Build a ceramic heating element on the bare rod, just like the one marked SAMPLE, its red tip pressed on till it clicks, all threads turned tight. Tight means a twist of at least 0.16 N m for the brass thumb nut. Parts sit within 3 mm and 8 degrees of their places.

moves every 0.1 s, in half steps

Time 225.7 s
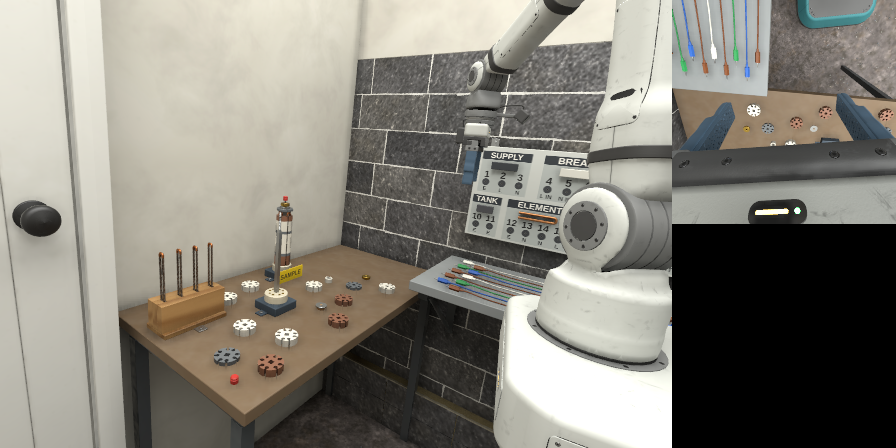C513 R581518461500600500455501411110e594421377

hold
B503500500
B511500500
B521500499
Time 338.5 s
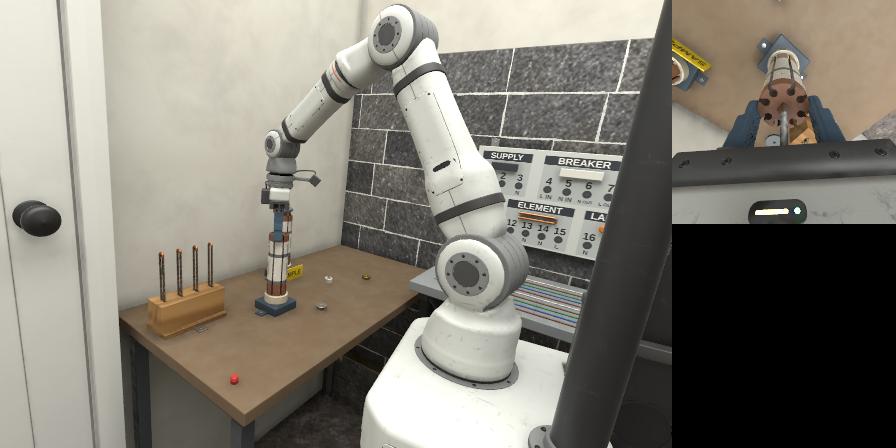C513 R467565471500600500514500401051e524457416

R500500502500500500511
R498500500
R498498500
hold
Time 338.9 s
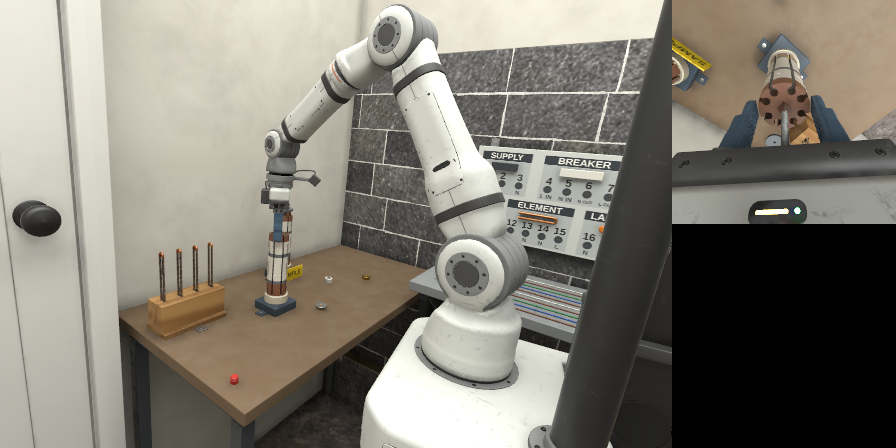C513 R467565471500600500514500401061e524457416

R500494500
R498482498500498500500
R489472495500494500500
R470472488500482500500
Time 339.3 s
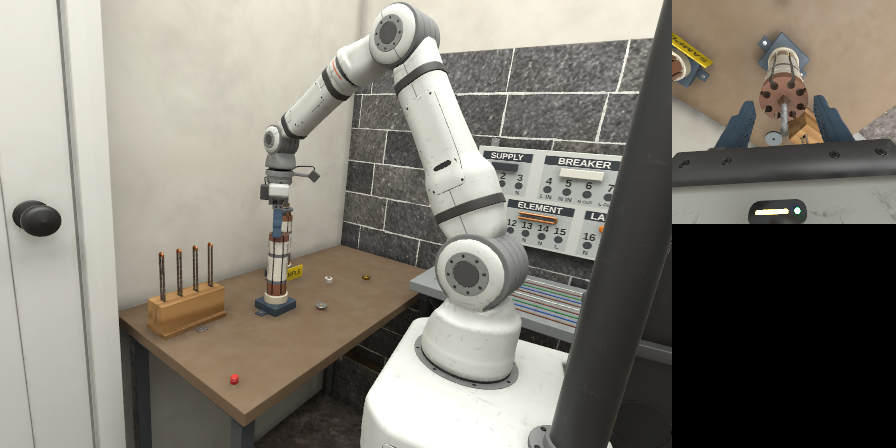C513 R466561471500600500516500401062e525457415

R449480481500470500500
R438494477500464500500
R436506477500462502500
R438510477500462502500
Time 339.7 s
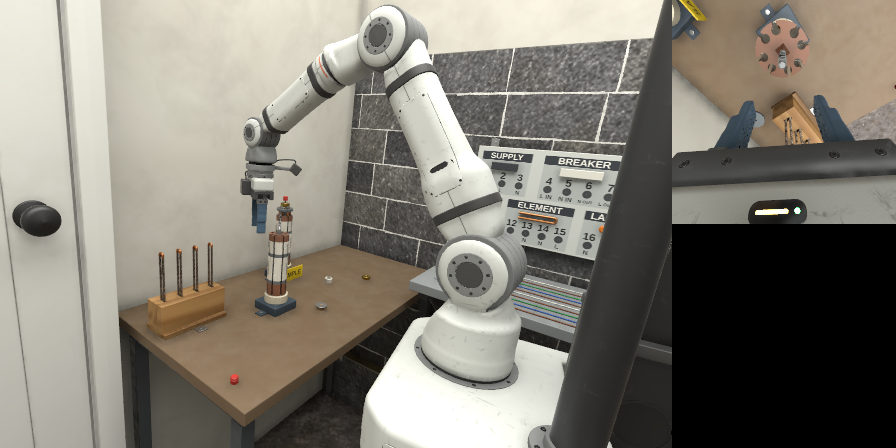C513 R453559466500600500540500408062e519459415

R438510477500462500500
R438508477500462500500
R438510477500462500500
R440510478500464500500
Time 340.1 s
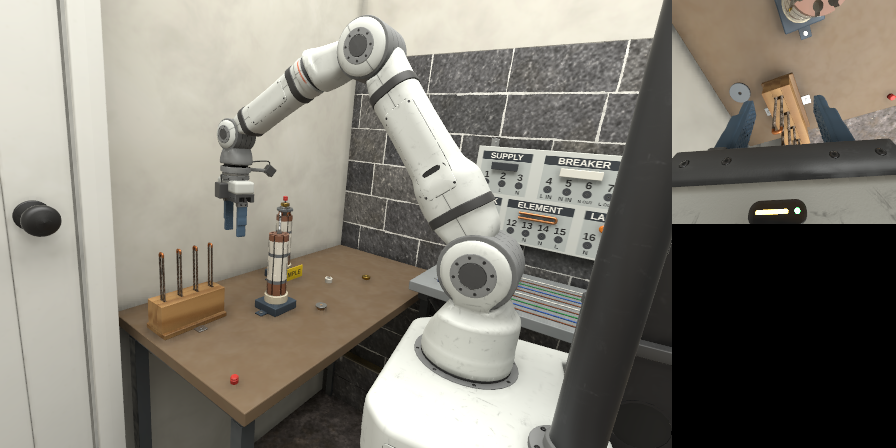C513 R440562461500600500565500424062e510464415

R442508478500466502500
R453506483500472502500
R470504488500482500500
R485502496498492500500
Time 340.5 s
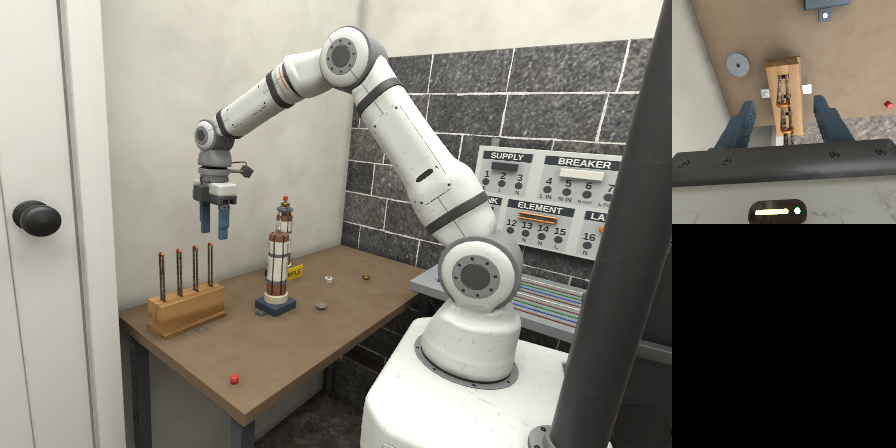C513 R430563458500600500579500439062e504468414

hold
R502500500500500502500
hold
hold
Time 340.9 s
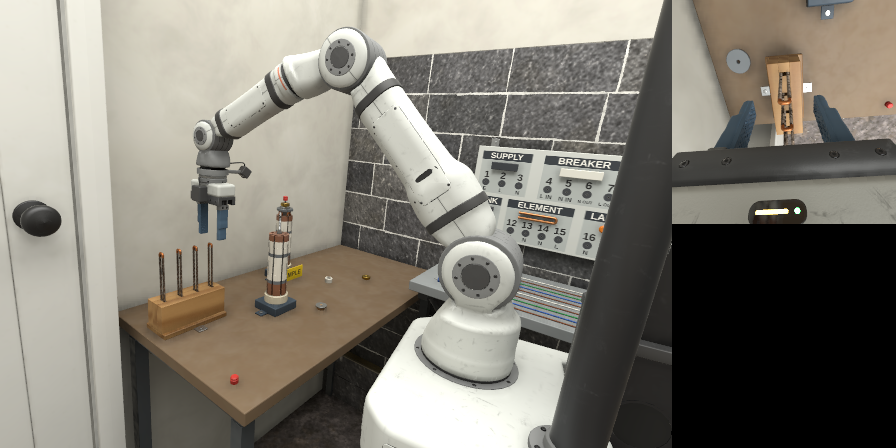C513 R429563457499600500580501439062e504468414

R500512500500500498467
R500526500
R500530500
R500526500
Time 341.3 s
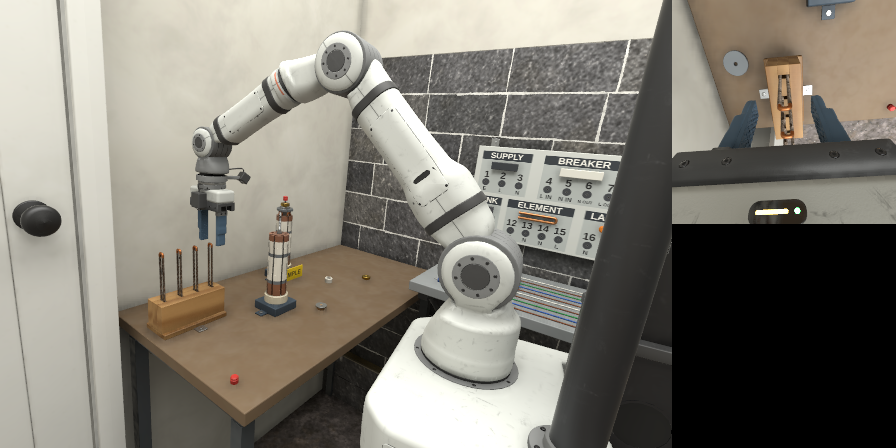C513 R429568457500600500580500439052e502470415

R500516500500498500500
hold
R500500500500500500500
R502498500
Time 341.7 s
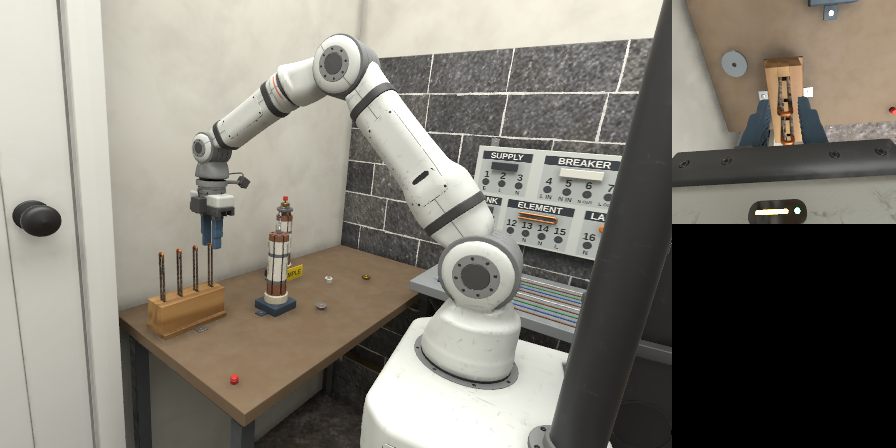C513 R429570457500600500580500440029e501470416

hold
hold
R500500500500500500483
hold
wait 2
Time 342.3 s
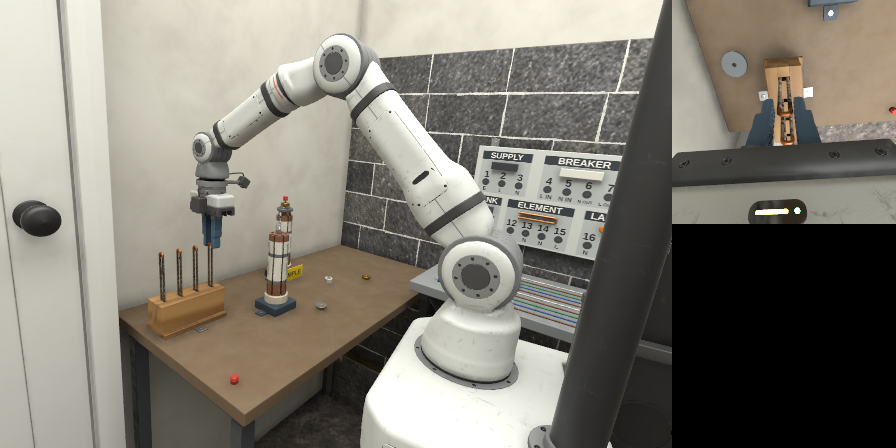C513 R429570457500600500580500440017e502470416

hold
hold
R500500500500500500493
R500500500500500500504
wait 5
R500484500
R500462500
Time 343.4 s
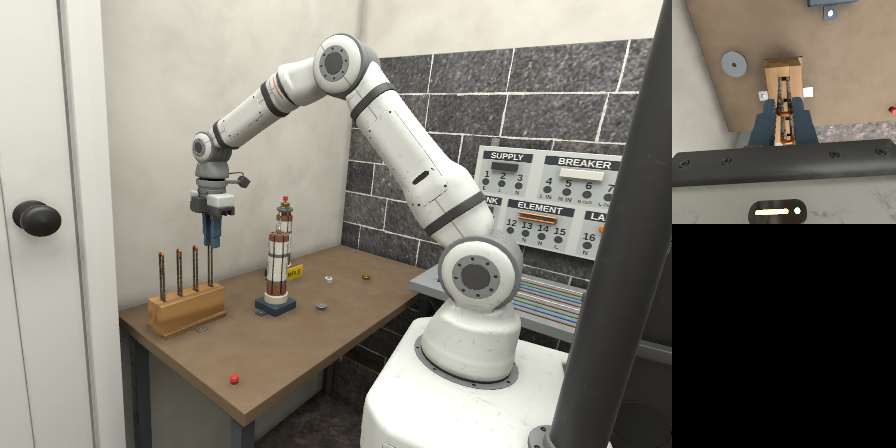C513 R429569457500600500580500440017e502470415

R502432500
R500410500
R500398500
R502396502
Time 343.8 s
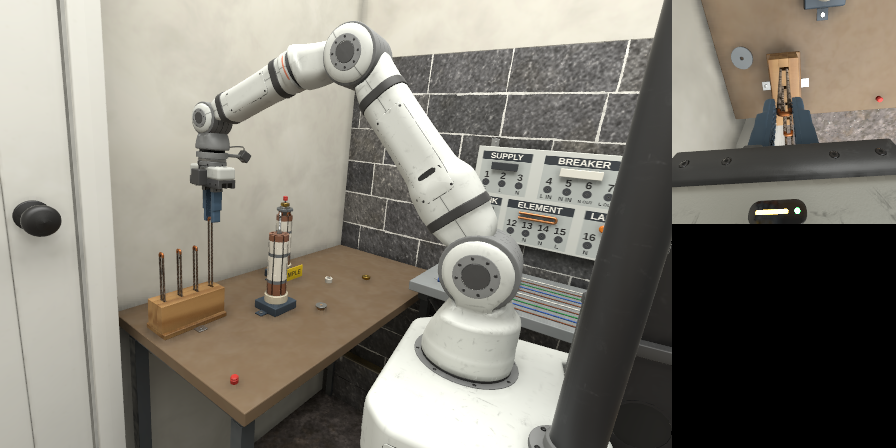C513 R429551457500600500580500440017e506466413

R514398512
R526404527
R544420542
R556436552
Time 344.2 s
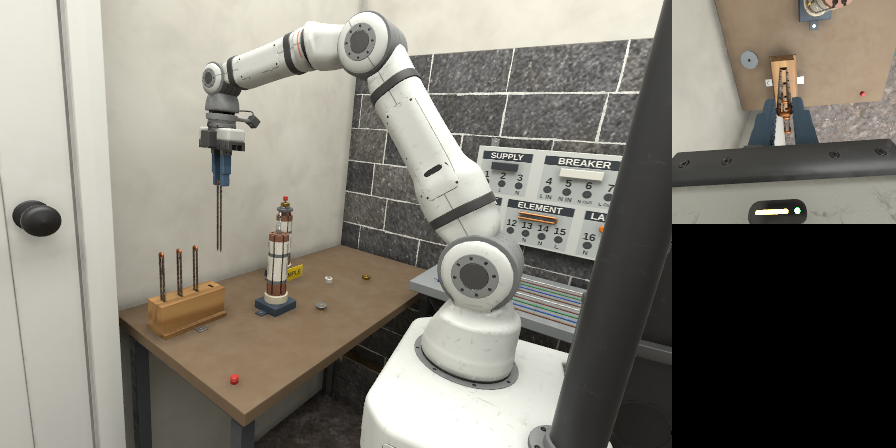C513 R435531463500600500580500440017e512462413

R565450561
R570458565
R570464565
R567464561
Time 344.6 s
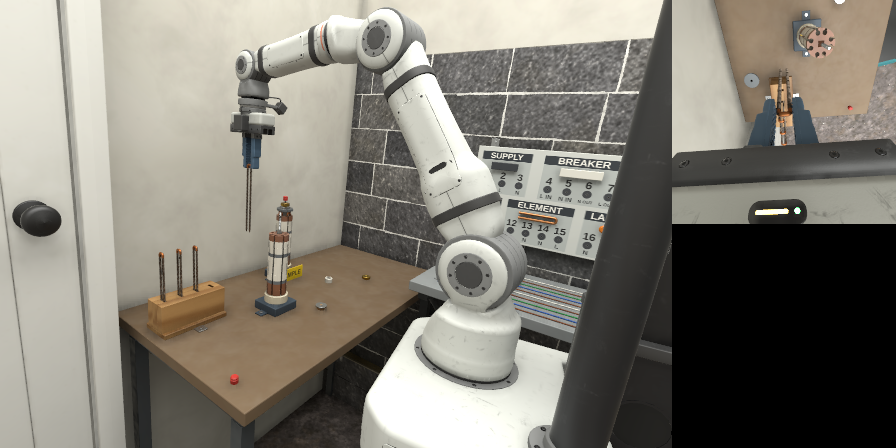C513 R450521476500600500580500440017e520459416

R551472547
R533482532
R514492514
R505496505
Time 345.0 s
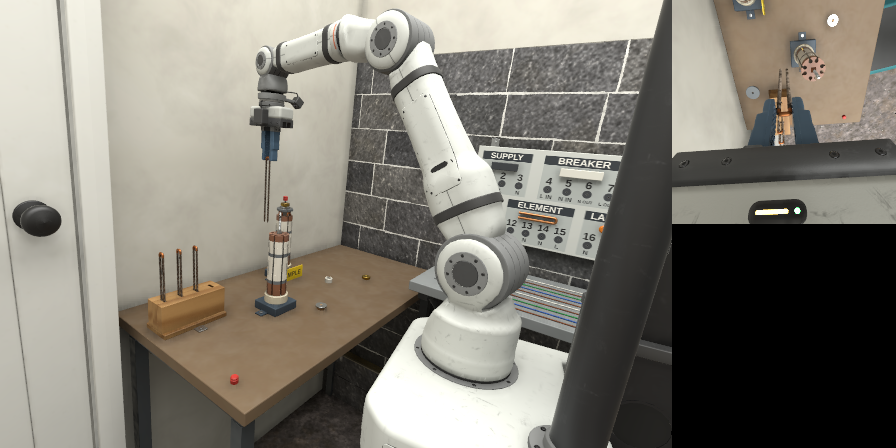C513 R458517484501600500580499440017e524458418

hold
R500500500
R502502498
R515502490
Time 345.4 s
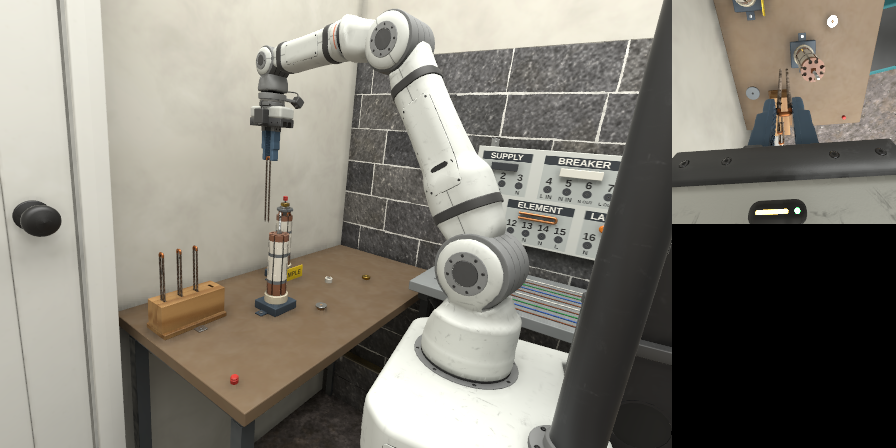C513 R458517484501600500580499440017e524458418

R530504482498500502500
R547504473
R552506470498502502500
R547508473
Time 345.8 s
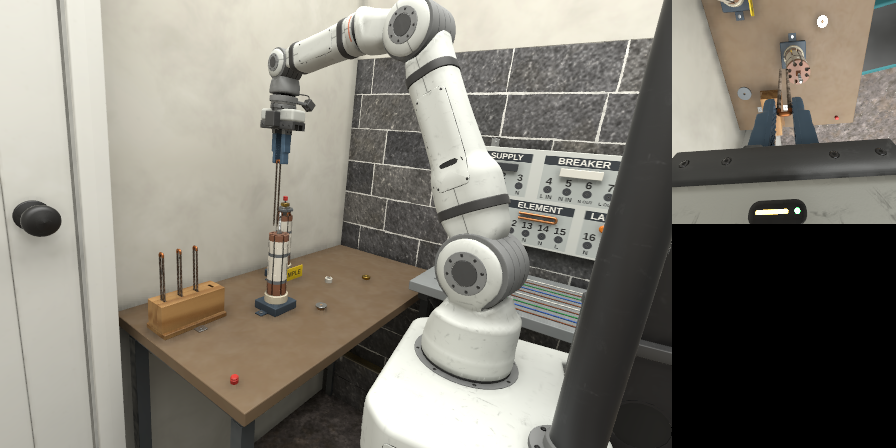C513 R466518479499600499580500439017e531453412

R535508479498500500500
R519508489
R507508495
R502510500
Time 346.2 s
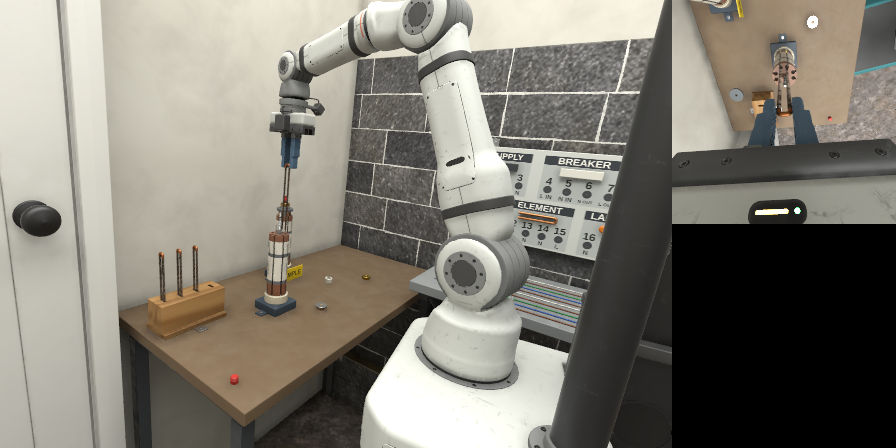C513 R471520476499600498579500439017e535451409

R502510500
R500510500
R500508500
R500506500
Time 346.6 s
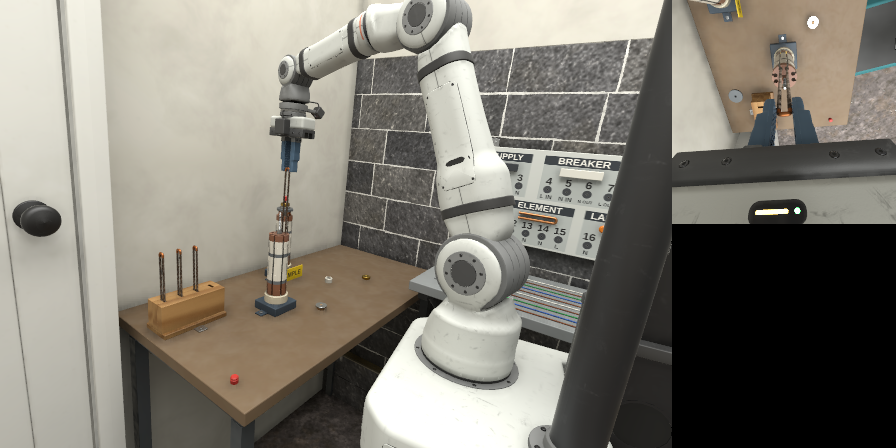C513 R471522476499600498580500439017e535451409

hold
hold
hold
R500512498
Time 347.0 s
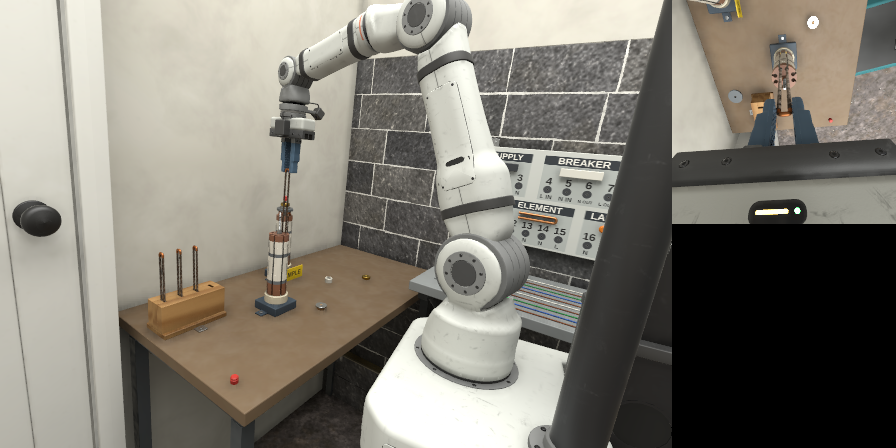C513 R471523476499600498580500439017e535451409

R500530498
R500550500
R500566500
R500576500
